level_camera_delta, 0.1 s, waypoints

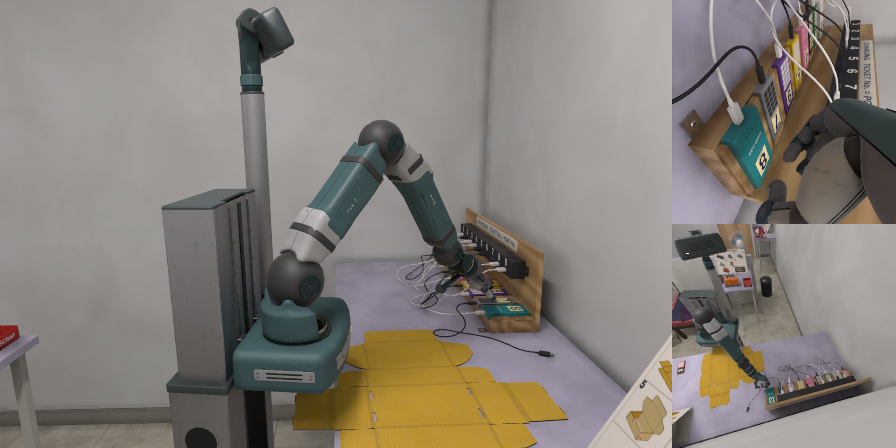R 429 468 1214, 69 71 -13, 19 0 98, 13, tips 17 28 106, 17 67 108, 6 44 74. Base. Camera 580, -1 20 98, 100 3 0

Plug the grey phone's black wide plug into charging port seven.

R555532446501515503499t500501500i500500500m500500500 B500500499
